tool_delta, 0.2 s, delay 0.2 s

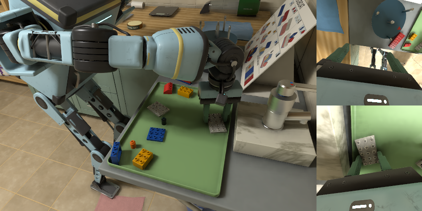R 152 456 490, 0 100 0, -100 0 -2, 47. L 168 175 956, 0 100 0, -41 0 -91, 110. Camera 475, -3 63 77, 100 5 0

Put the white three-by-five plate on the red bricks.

R486504467500500496490 L500500500
